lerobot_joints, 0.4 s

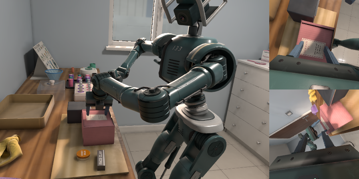R joints 76 84 -113 131 -127 -15 114, 385 -161 188, 54 82 -18, -31 -1 -95, 50. L joints 74 30 -85 102 -96 60 -22, 442 -13 120, 3 -50 -86, -100 -1 -3, 70. Torso joints 408. Base. Camera 534 936 545, -25 -92 -31, -97 24 7
{"right_j1.pos": 76.2, "right_j2.pos": 83.8, "right_j3.pos": -112.7, "right_j4.pos": 130.9, "right_j5.pos": -127.2, "right_j6.pos": -15.4, "right_j7.pos": 114.0, "right_grip.pos": 46, "left_j1.pos": 73.8, "left_j2.pos": 30.3, "left_j3.pos": -85.1, "left_j4.pos": 101.6, "left_j5.pos": -95.6, "left_j6.pos": 60.4, "left_j7.pos": -21.6, "left_grip.pos": 64, "t1.pos": 408.1, "forward.pos": 0.0, "left.pos": 0.0, "turn_left.pos": 0.0}

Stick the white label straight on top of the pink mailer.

{"right_j1.pos": 76.2, "right_j2.pos": 83.8, "right_j3.pos": -112.7, "right_j4.pos": 130.9, "right_j5.pos": -127.2, "right_j6.pos": -15.4, "right_j7.pos": 114.0, "right_grip.pos": 46, "left_j1.pos": 77.4, "left_j2.pos": 41.7, "left_j3.pos": -80.5, "left_j4.pos": 111.2, "left_j5.pos": -88.5, "left_j6.pos": 65.5, "left_j7.pos": -23.5, "left_grip.pos": 64, "t1.pos": 408.2, "forward.pos": 0.0, "left.pos": 0.1, "turn_left.pos": 0.0}
